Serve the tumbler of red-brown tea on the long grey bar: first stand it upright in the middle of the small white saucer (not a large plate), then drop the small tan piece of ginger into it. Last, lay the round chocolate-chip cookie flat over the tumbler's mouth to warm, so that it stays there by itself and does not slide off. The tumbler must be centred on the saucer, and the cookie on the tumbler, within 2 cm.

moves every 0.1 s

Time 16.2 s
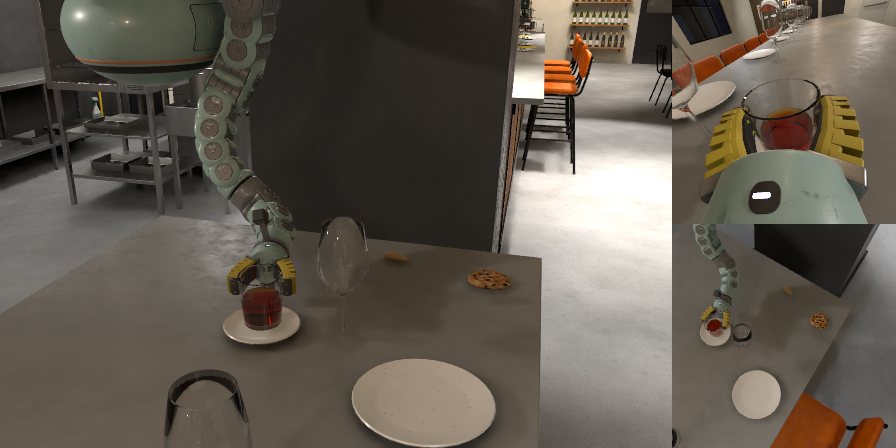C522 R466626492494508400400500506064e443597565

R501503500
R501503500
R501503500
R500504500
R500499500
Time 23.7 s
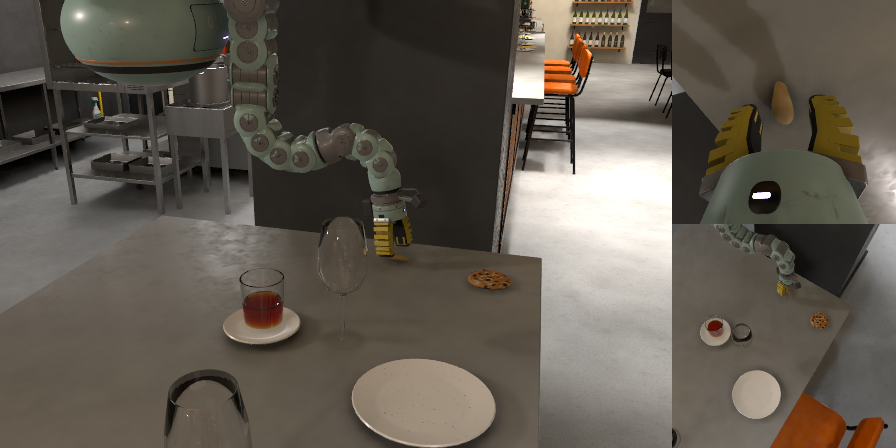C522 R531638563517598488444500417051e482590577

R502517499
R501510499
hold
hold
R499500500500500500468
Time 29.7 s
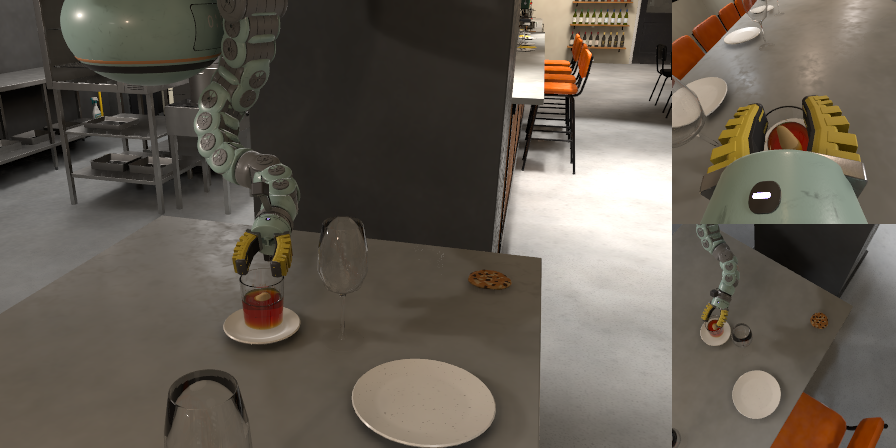C522 R466615490486530406401500515041e444592568

hold
R499500500
hold
hold
hold
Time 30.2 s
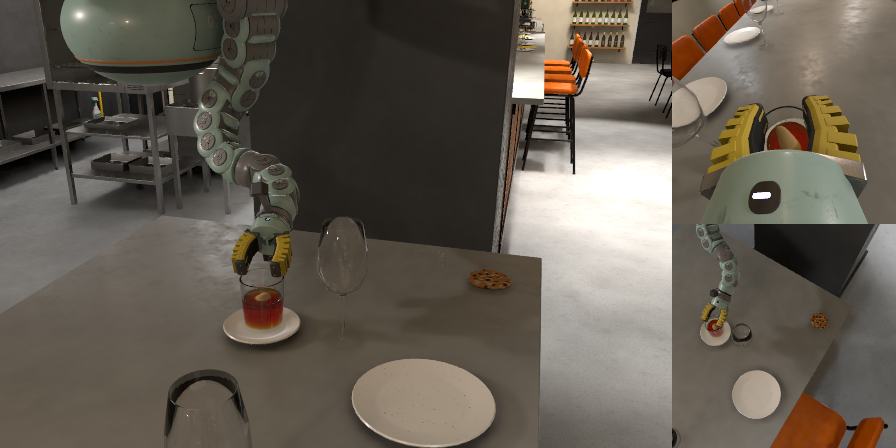C522 R466615490486530406401500515041e444592568

R503490502501499500500
R505482504501498500500
R505486503e500496504
Re505503508
Re508506509
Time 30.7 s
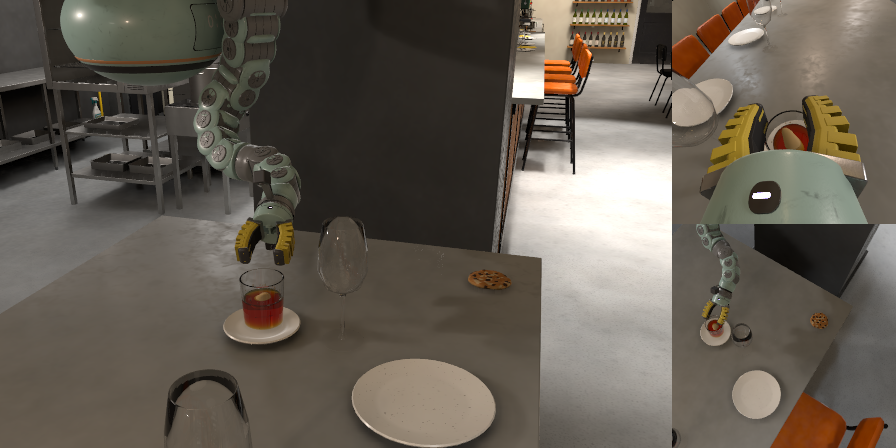C522 R468610491487532406401500513041e444590569

R502500501500499500500e507505509
R515500511502494500500e505502511
R530500522504490499500e502499512
R526500519503491499500e504501512
R511502508e508504512
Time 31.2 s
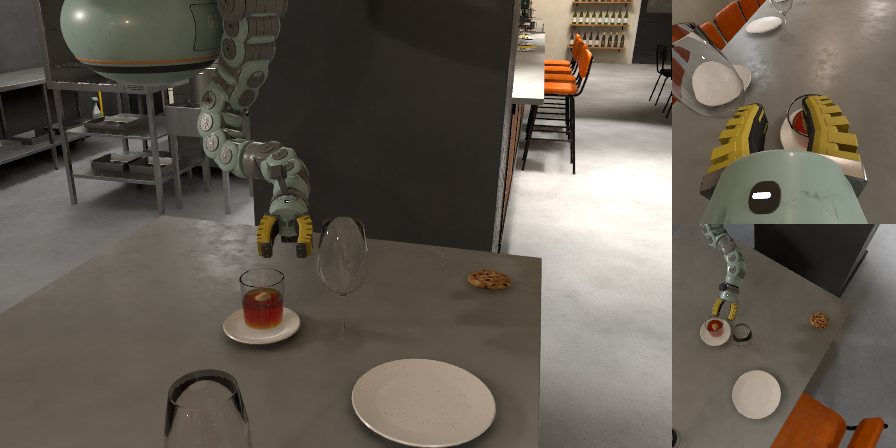C522 R476610498497535406400500503041e447591575

Re510504512
R500500500e511503512
Re512503512
Re512503511
R510501508502496500500e510501512
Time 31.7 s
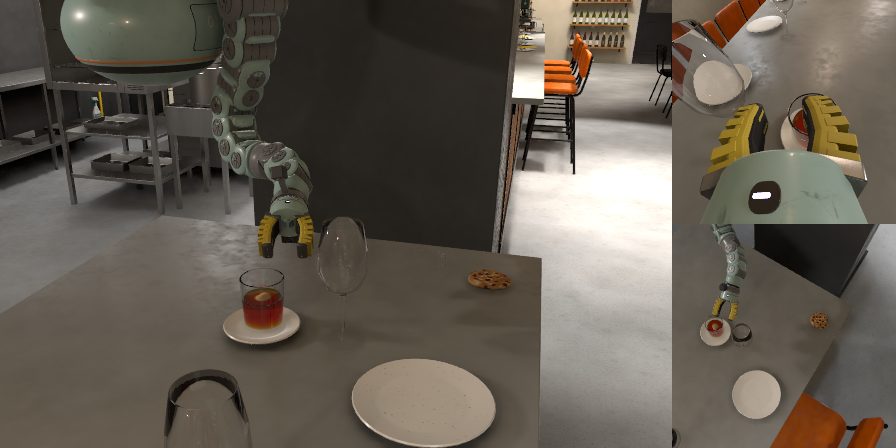C522 R477610498498535406400500502041e453593581

R531501523504489500500e505498514
R535501526504487500500e504497513
R520501515e506498510
Re509499508
Re510499507
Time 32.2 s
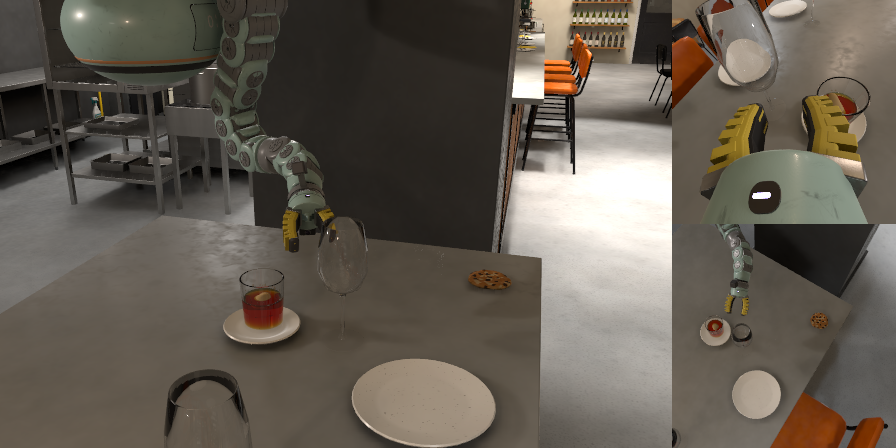C522 R488611506510539409401500489041e457592587

R508501505501497501503e509498508
R527502519504490501500e506497509
R544502532506484501505e504496509
R551502537506482502500e504496507
R553502537506482502500e508497503
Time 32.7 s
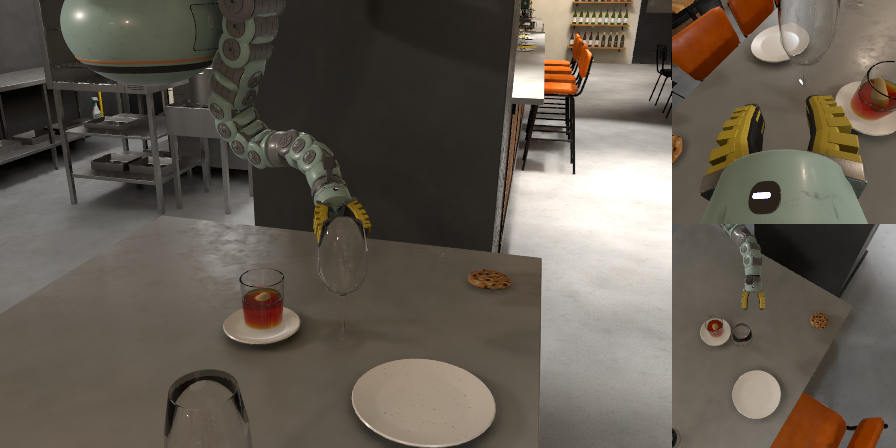C522 R506612519528546416405499468047e460591591

R554503537506482502500e511498500
R555504535506481502500e516500497
R557504530505481502500e523501493
R560504524504481502500e529502489
R563505517503482502500e535502484
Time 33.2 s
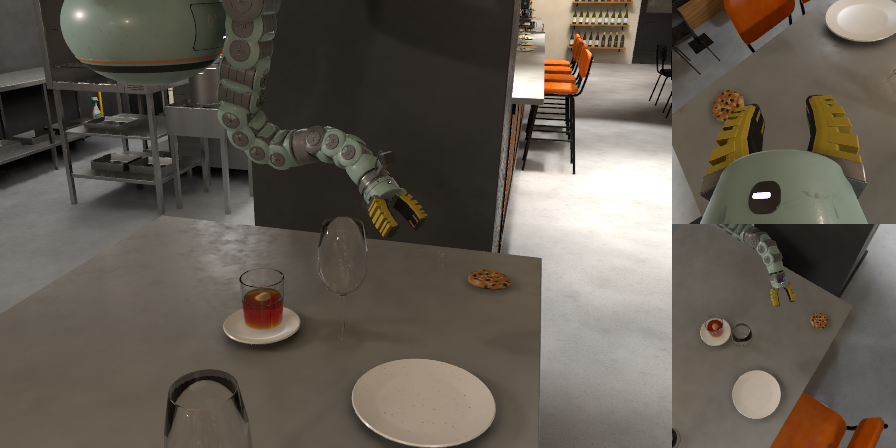C522 R535614534551554433421500439047e470591589

R564505510503483501500e539502479
R565506504502483500500e540501470
R564506498501484500500e540499465
R562506495500485500500
R558507495501485500500
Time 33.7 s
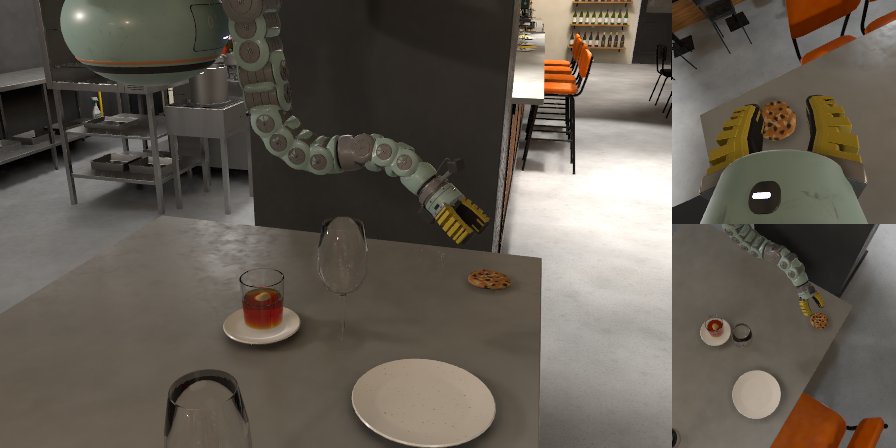C522 R569617534567556450440499420047e492590575

R552505495501487500500
R544505494501489500500
R535504496500492500500
R524503496500494500500
R511501498
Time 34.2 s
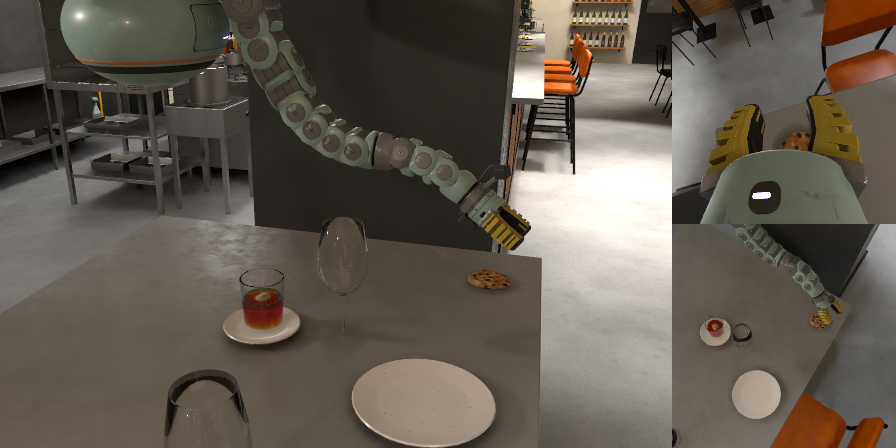C522 R588619533573556462454500411047e510584566

R502500496
hold
hold
hold
hold
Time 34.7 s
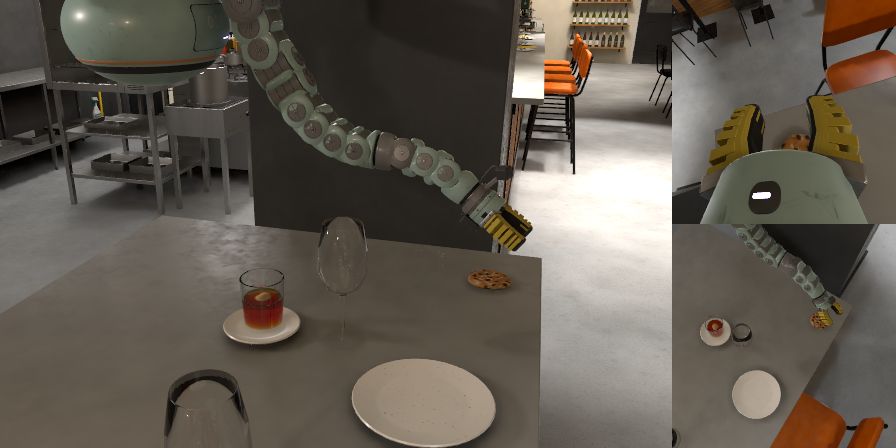C522 R588619532573556462454500411047e510583565

R500501500
hold
hold
R500500499
R500503499
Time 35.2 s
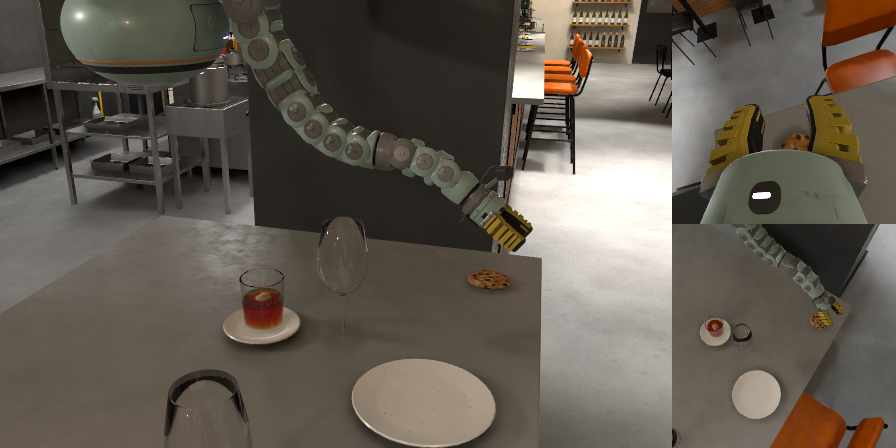C522 R588620532573556462454500411047e510583565

R500510499e500509498
R500518500e500519499
R500525501e500525501
R500525501e501525502
R500523500e500524502
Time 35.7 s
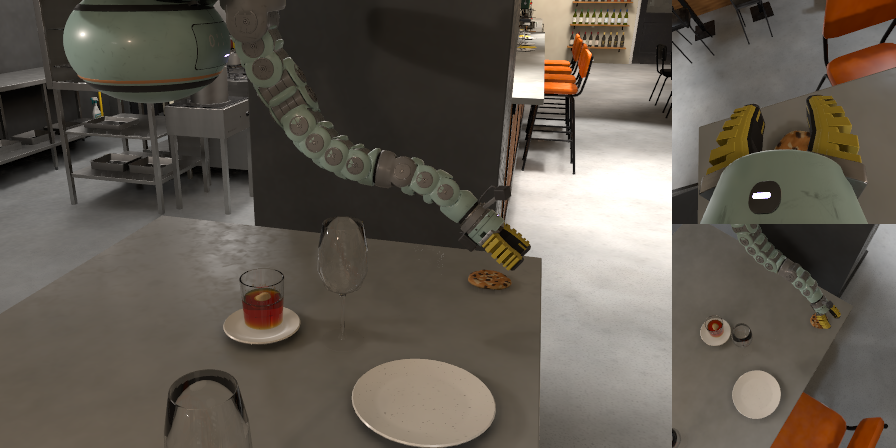C522 R588630532573556462454500411047e510592565

R500516500e500519502
R500508500
Re501502505
Re502501506
R500502501e502503507
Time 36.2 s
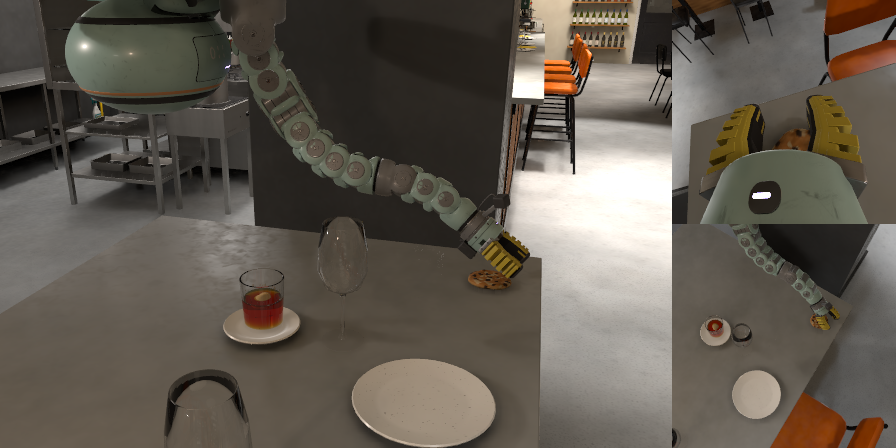C522 R588633532573556462453500411047e510596563

Re501503506
hold
hold
R500507498
R499515497500499500500
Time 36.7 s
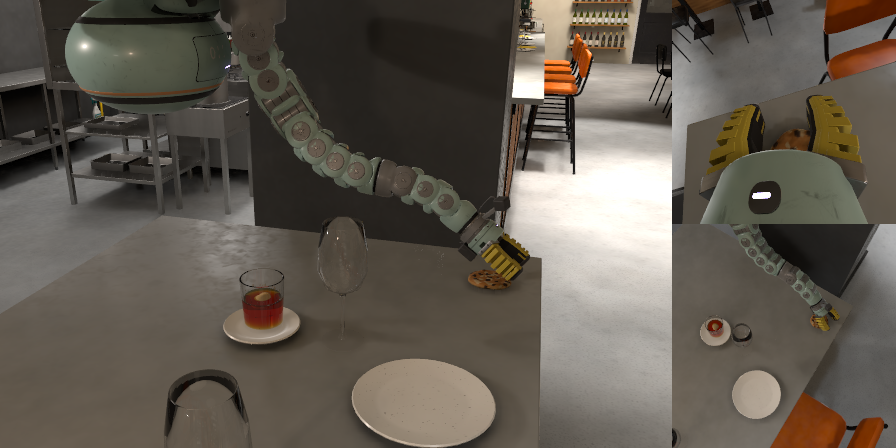C522 R588634532573556461453500412047e510596563

R493517498500498500500
R487515500501498501500
R480510503501497502500
R477504506502495503500
R474501508502495503500
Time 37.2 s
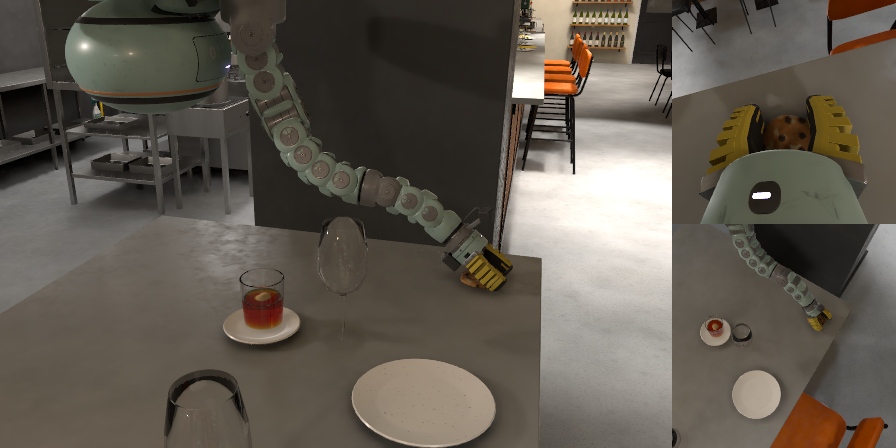C522 R579640533574559467459500409047e503601561

R474501508502495503500
R474501508501495504500e472500487
R475501507501494504500e474496484
R476501508501494504500e475494484
R476501508502495503500e477493485
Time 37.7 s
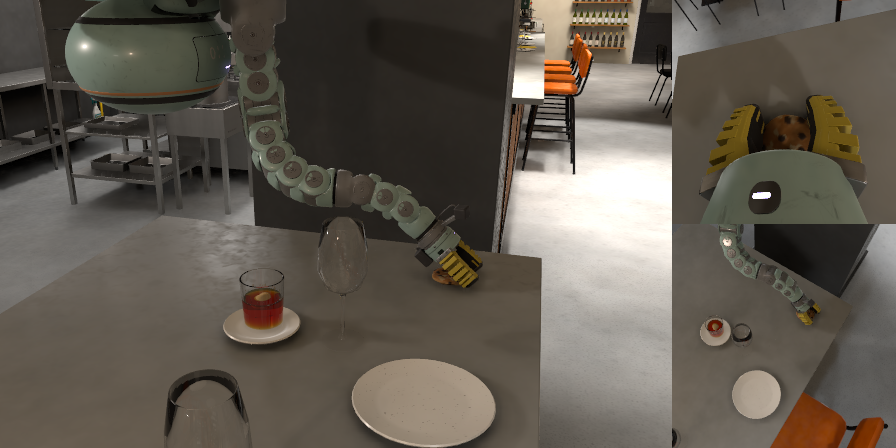C522 R567640537573564474467500406047e488601555

R480500507501496502500e482493488
R485500505501497502500e487494491
R493500503
hold
hold
